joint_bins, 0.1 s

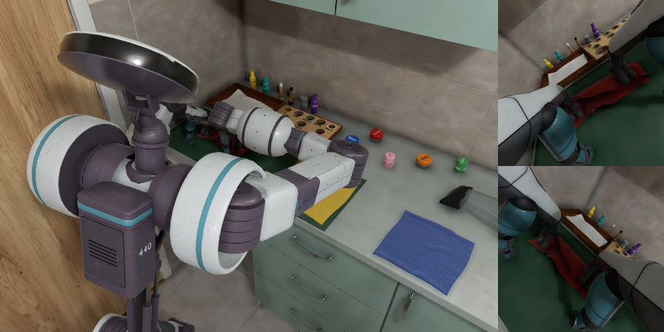R joints 88 20 -86 107 -143 87 -98, 644 132 28, -7 1 -100, 100 7 -7, 62, tips 21 17 153, 30 99 155, 6 99 154. L joints 37 25 -2 114 28 -95 1, 671 304 27, -6 5 -100, -98 20 7, 62, tips 21 -17 153, 30 -99 155, 6 -99 154. Torso joints 504. Base. Camera -395 -490 1004, 66 35 -66, 43 -90 -5

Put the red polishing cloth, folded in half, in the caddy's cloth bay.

128 128 128 128 128 128 128 132 128 128 128 128 128 128 128 128 128 128 128 128 128 128 128 128 132 128 128 128 128 128 128 128 128 128 128 128 128 128
